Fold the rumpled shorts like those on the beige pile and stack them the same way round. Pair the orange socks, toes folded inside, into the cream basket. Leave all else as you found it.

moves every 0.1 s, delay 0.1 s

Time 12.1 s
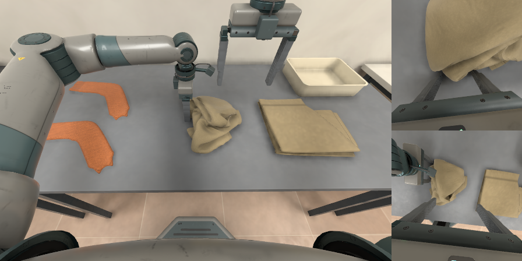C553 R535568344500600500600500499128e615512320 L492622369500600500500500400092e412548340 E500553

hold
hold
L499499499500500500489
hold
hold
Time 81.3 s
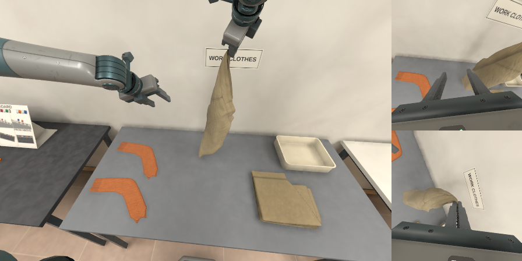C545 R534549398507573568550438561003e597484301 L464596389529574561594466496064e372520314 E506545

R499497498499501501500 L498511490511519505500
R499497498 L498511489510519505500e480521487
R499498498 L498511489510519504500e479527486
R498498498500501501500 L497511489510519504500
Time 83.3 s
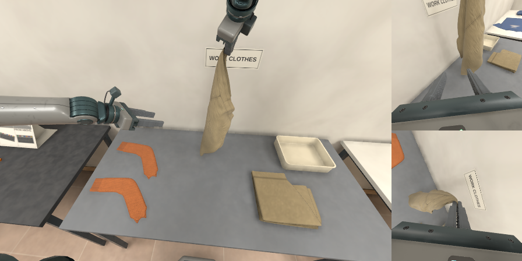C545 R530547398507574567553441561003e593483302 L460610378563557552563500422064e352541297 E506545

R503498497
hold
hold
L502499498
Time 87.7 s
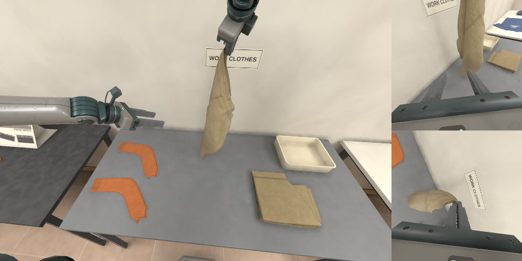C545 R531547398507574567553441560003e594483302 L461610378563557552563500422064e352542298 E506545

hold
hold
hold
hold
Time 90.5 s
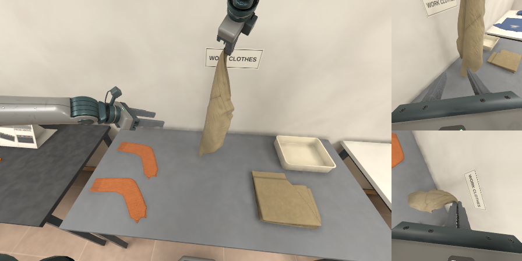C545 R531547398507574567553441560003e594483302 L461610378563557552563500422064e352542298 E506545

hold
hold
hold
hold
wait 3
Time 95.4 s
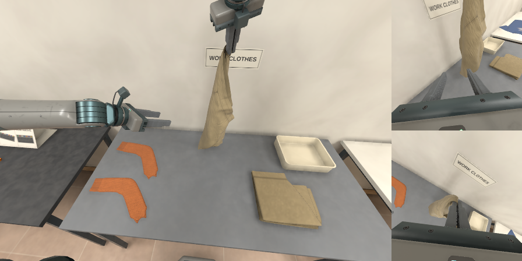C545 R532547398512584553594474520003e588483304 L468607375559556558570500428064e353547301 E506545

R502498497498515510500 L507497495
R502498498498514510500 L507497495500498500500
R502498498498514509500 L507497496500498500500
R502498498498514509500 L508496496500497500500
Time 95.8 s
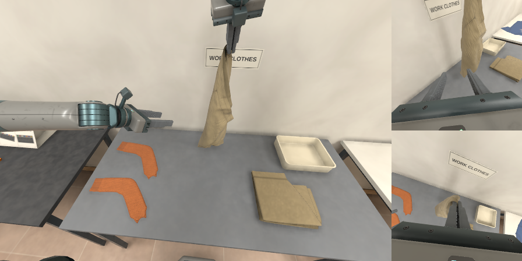C545 R532547398512586549599485503003e587484305 L470606374558556560572500430064e354549302 E506545

R501498497498514509500 L508496496
R501498498498514510500 L507496496501498500500
R501498497498514510500 L507497496501498500500
R501498498498514509500 L507497496
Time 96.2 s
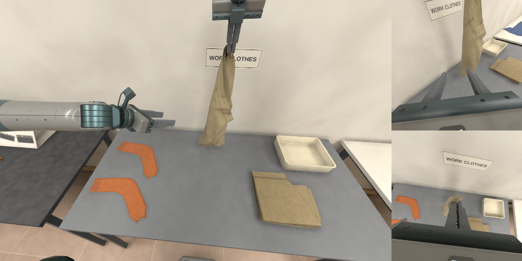C545 R532547397510589545599496487003e586484306 L472605373556556562574500433064e356549304 E506545

R501497498498515509500 L508496496500498500500
R501498498499515509500e495502503 L507496496500497499500
R501498498499514509500 L507496495
R501498497499514509500 L507497495501497500500
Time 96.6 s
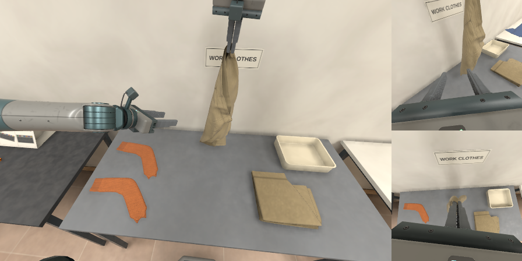C545 R532546397508591541595506469003e585485307 L474604372554555563576500435064e357550306 E506545

R501497497498514510500 L508496496
R501497498498514509500 L508497496500498500500
R502498498498515508500 L508496496500498500500
R502498498498516507500 L508497496500497500500
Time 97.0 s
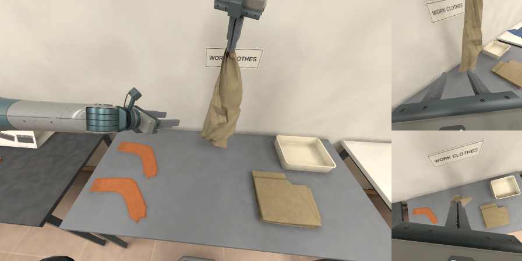C545 R532546397504593538587515453003e586485307 L476603371553555565577500437064e359551309 E506545

R502498498499517506500 L509496496501497500500
R502498497499518505500e488498503 L509497497501497500500e510499512
R502498497499518504500 L509497496
R502498497499517505500 L509497496500497500500
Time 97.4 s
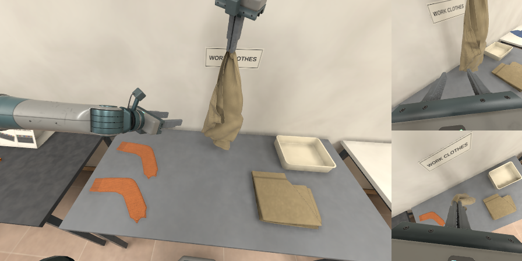C545 R532546397506594535575519436003e584485307 L479602371550554567580501440064e362551312 E506545

R502498498499517505500 L509497496
R502498498498517505500 L510497497500497500500
R502498498498518505500 L510497497500497500500
R502498497498517505500 L509497496
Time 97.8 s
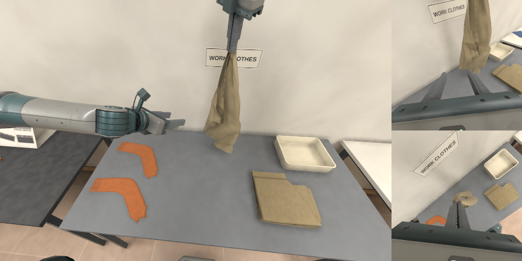C545 R532546397507595531559521422003e581485308 L482602370549554568581500442064e366551316 E506545

R502498497499517505500 L509496496501497500500
R502497497499517505500 L509496496
R502497497499518504500 L510496496501497500500
R502498497498518504500 L510497496
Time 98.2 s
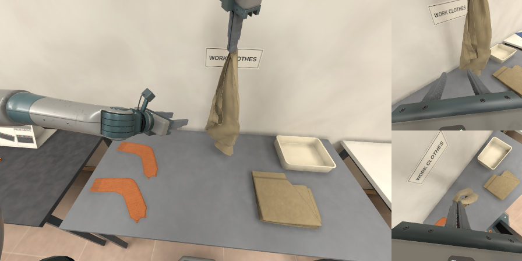C545 R533546397507596528540523411003e579485308 L485601369546554570583501445064e370551319 E506545

R502499497498517505500e489502504 L509497496500497500500
R502498498498517505500 L508497497500497500500
R502497497499517505500 L509497497500497500500
R502497497499517505500 L509497496500497500500
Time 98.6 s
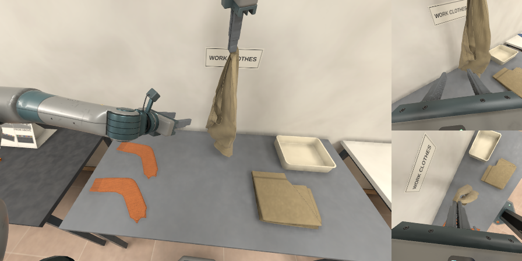C545 R533546396507597523519522404003e576485309 L487600368544554572585501447064e374551323 E506545

R502498497499517505500 L509497496
R501498497498518505500 L509497496500498500500
R501498497498518505500 L509497496501497500500e514497511
R501498498498518504500 L509497496e517497511
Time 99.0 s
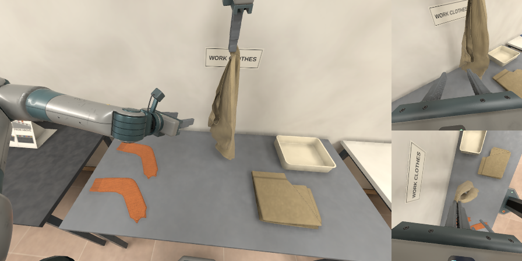C545 R533545396506598520497520402003e574485309 L490600368542554573586500450064e378551326 E506545

R502499498498517504500e494506505 L509497496501497500500
R502498498499517505500 L510497496500497500500
R501499497499517505500e499514508 L509497496500497500500
R501497497499517505500 L510495497
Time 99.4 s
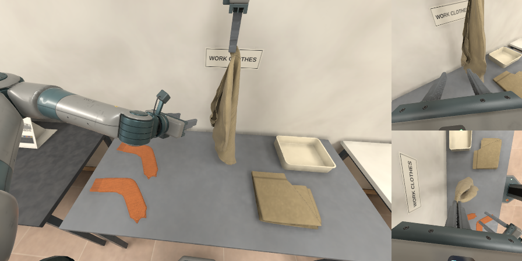C545 R533546396504598517476517405003e573486310 L493599367539553575588501453064e384551330 E506545

R502498497498517505500 L509497496500498500500
R501498497498517505500 L509497496500497500500
hold
R501498498499506501500
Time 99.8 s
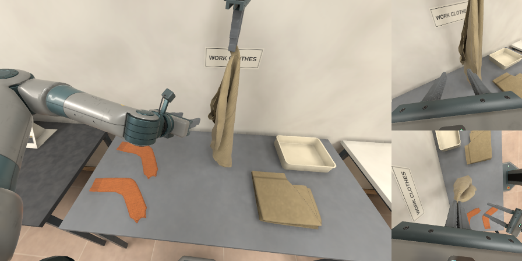C545 R533545396501599514456513411003e574487311 L495598366537553576590500456064e388551333 E506545

R501498498500502500500
hold
hold
hold
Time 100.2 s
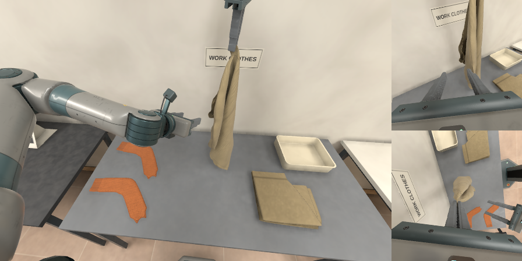C545 R533545396501599514453513413003e573488311 L496598366537553576590500456064e390551334 E506545

hold
hold
R502499498
hold
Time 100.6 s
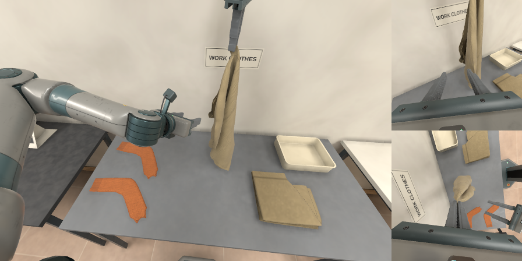C545 R533545396501599514453513413003e573488311 L496598366537553576590500456064e390551334 E506545

hold
hold
hold
hold
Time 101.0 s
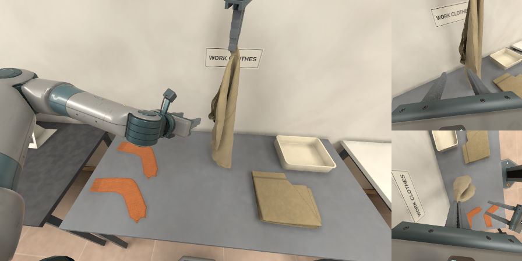C545 R533545396501599514453513413003e573488311 L496598366537553576590500456064e390551334 E506545

hold
hold
hold
hold
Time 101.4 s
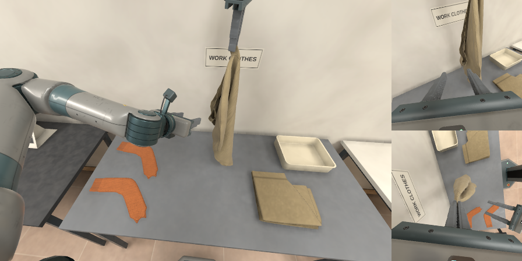C545 R533545396501599514453513413003e573488311 L496598366537553576590500456064e390551334 E506545

hold
hold
hold
hold
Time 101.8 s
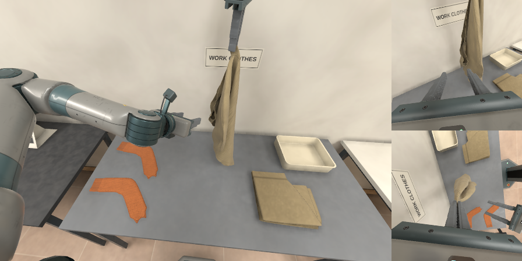C545 R533545396501599514453513413003e573488311 L496598366537553576590500456064e390551334 E506545

hold
hold
hold
hold
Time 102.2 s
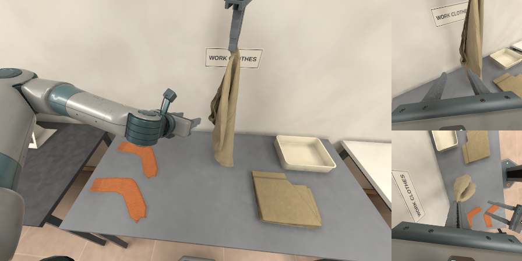C545 R533545396501599514453513413003e573488311 L496598366537553576590500456064e390551334 E506545

hold
hold
hold
hold
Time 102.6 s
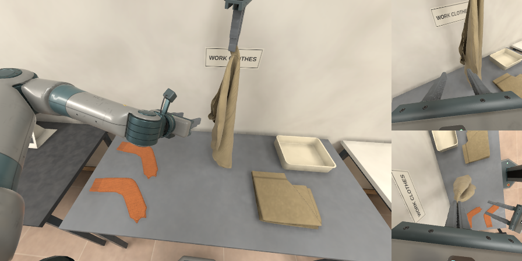C545 R533545396501599514453513413003e573488311 L496598366537553576590500456064e390551334 E506545

hold
hold
hold
hold
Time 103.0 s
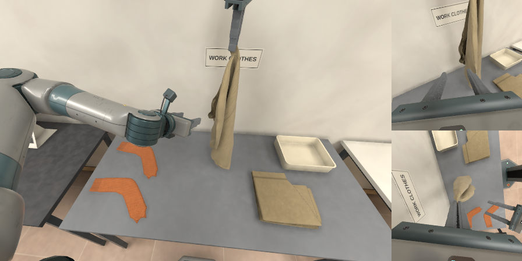C545 R533545396501599514453513413003e573488311 L496598366537553576590500456064e390551334 E506545

hold
L508506509502503499497
L515512520503506498500
L519518527503509498497e495516497
L520519529504510498494e495516497
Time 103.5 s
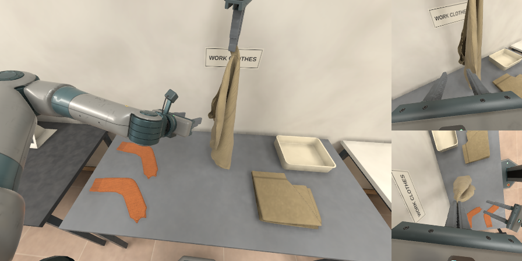C545 R533545396501599514453513413003e573488312 L498600369539552576589500454061e390553334 E506545

L520519529504510497500e498515498
L521518529504510497500e500517499
L521519529504509497500e503517501
L521518529504510498495e506516502
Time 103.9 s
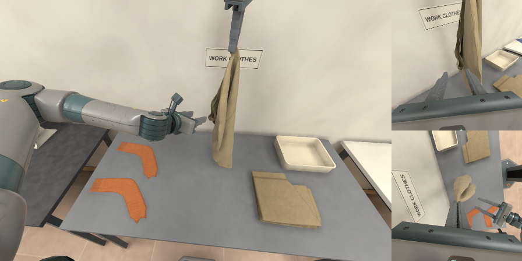C545 R533546396502599514453513413003e574488311 L505607380549548573583500444055e389558333 E506545

L521519529503510498500
L519518527503509498500
L514512519502506498500
hold
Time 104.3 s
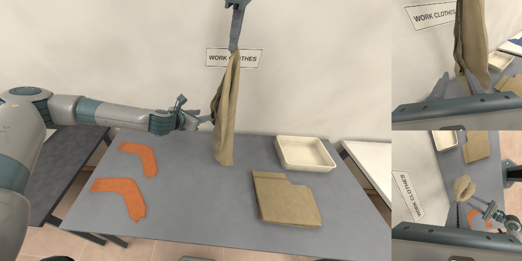C545 R533545396501599514453513413003e573488311 L512613390558544569576500435050e391563334 E506545

hold
hold
hold
hold
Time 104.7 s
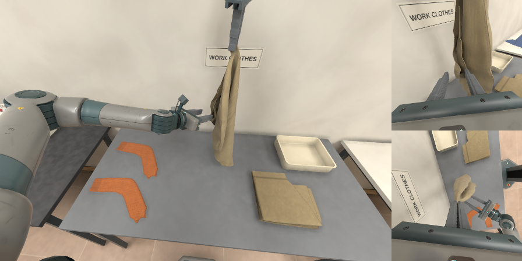C545 R533545396501599514453513412003e573487311 L513615393561542567574500433050e391565334 E506545

hold
hold
hold
hold
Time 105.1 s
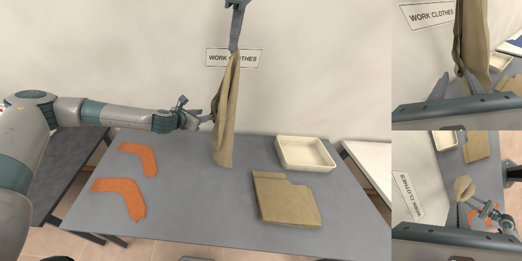C545 R533545396501599514453513413003e573488311 L513615393561542567574500433050e391565334 E506545

hold
hold
hold
hold
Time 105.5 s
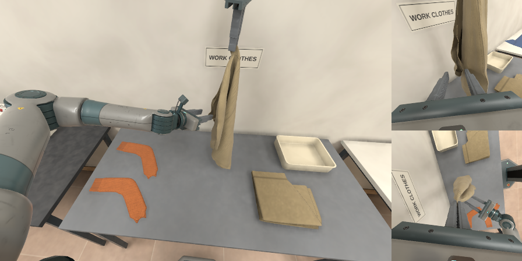C545 R533545396501599514453513413003e573488311 L513615393561542567574500433050e391565334 E506545

hold
L503501500
L506502502501500500503
L508504503
L509504504
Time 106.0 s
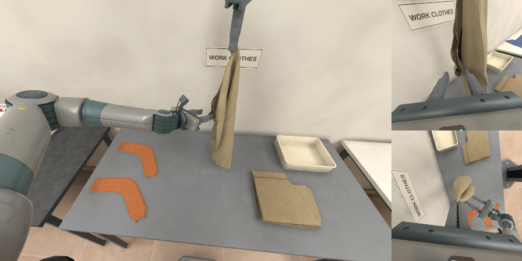C545 R533545396501599514453513413003e573488311 L514615393561542567574500433050e392566334 E506545

L509505506500500500500
L510506508
L511506509
L512506510
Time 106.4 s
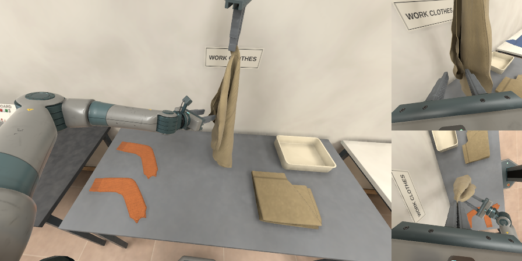C545 R533545396501599514453513413003e573488311 L517617396561542568574500433053e395568336 E506545

L512506510e514502506
L512507510
L511507511
L510507510
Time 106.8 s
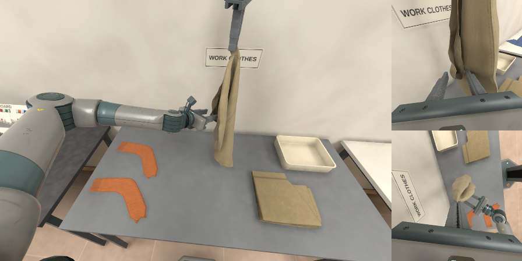C545 R533545396501599514453513413003e573488311 L521620400561542567574500433053e400569337 E506545

L508504506
hold
hold
hold
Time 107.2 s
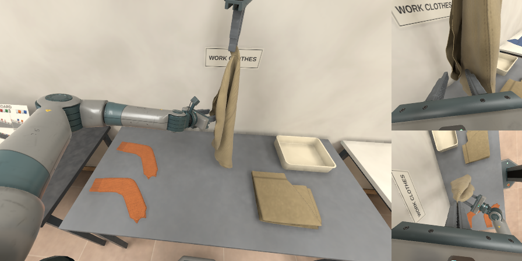C545 R533546396501599514453513413003e573488311 L524623403561542567574500433053e403571338 E506545

hold
hold
hold
hold
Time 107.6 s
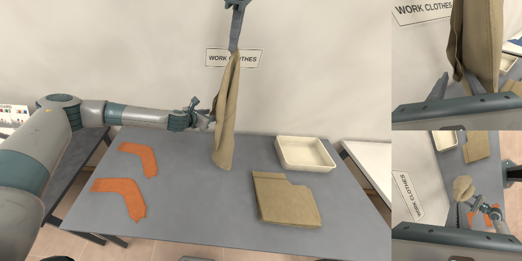C545 R533545396501599514453513413003e574488311 L524622403561542568574500433053e403571338 E506545

hold
hold
hold
hold
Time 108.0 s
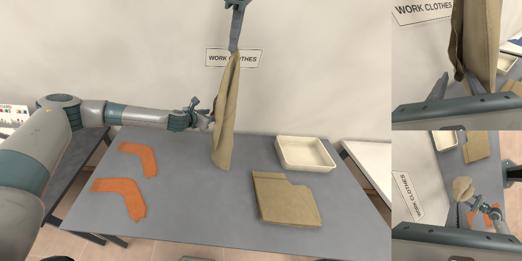C545 R533546396501599514453513413003e573488311 L524622403561542568574500433053e403571338 E506545

hold
hold
hold
hold
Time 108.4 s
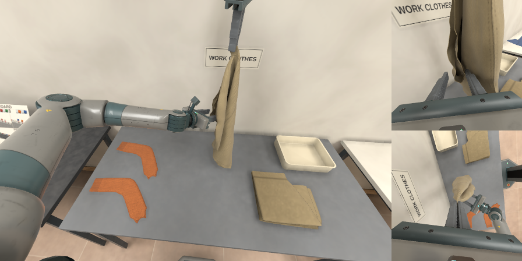C545 R533546396501599514453513413003e573488311 L524622403561542568574500433053e403571338 E506545

hold
hold
hold
hold
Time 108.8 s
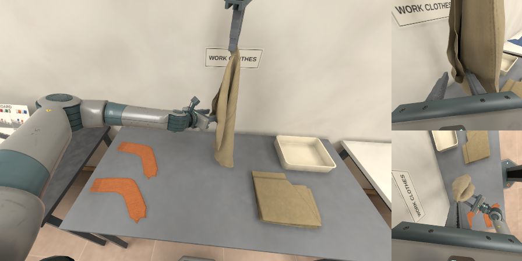C545 R533546396501599514453513413003e573488311 L524622403561542568574500433053e403571338 E506545

hold
hold
hold
hold
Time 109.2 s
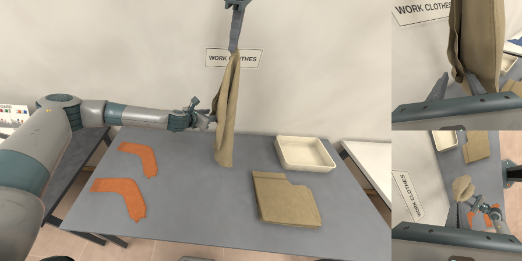C545 R533546396501599514453513413003e573488311 L524622403561542568574500433053e403571338 E506545

hold
hold
hold
hold
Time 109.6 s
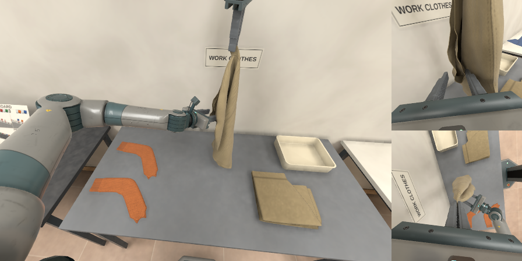C545 R533546396501599514453513413003e573488311 L524622403561542568574500433053e403571338 E506545

hold
hold
hold
hold
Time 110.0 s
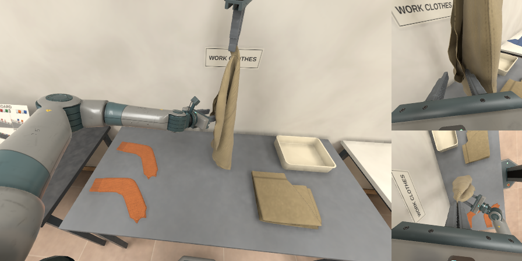C545 R533546396501599514453513413003e573488311 L524622403561542568574500433053e403571338 E506545

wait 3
L502499499500500500485
L504500500500500500470
L506501501
L506502502500500500490
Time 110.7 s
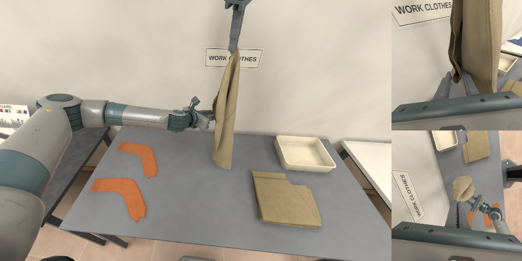C545 R533546396501599514453513413003e574488311 L524623403561542567574500433023e404571339 E506545

L505502503500500500490
L504501502500500500494
L503500501500500500493
L502500500
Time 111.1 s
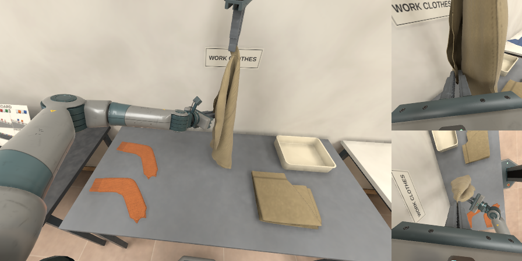C545 R533546396501599514453513413003e573488311 L526624404561542567574500433005e405572339 E506545

hold
hold
hold
hold
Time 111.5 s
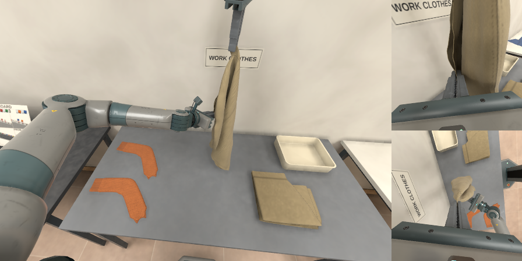C545 R533546396501599514453513413003e573488311 L526624405561542567574500433004e406572339 E506545

hold
hold
hold
hold
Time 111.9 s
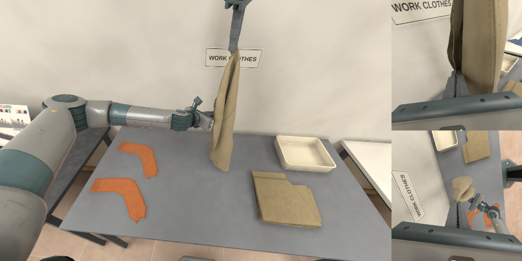C545 R533546396501599514453513413003e573488311 L526624405561542567574500433004e406572339 E506545

hold
hold
hold
hold
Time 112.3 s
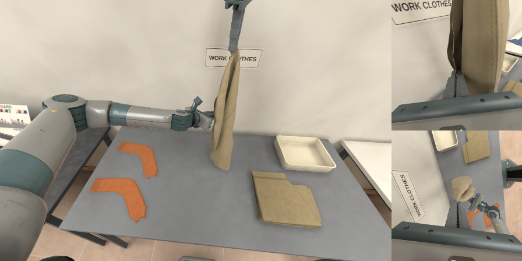C545 R533546396501599514453513413003e573488311 L526624404561542567574500433004e406572339 E506545

hold
hold
hold
hold
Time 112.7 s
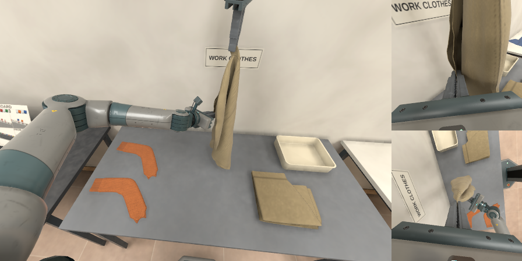C545 R533546396501599514453513413003e573488311 L526624404561542567574500433004e406572339 E506545

hold
hold
hold
hold
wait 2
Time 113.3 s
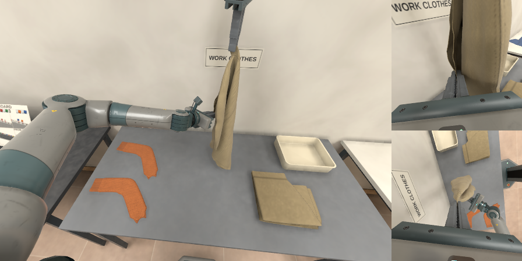C545 R533546396501599514453513413003e573488311 L526624404561542567574500433004e406572339 E506545

hold
hold
hold
hold
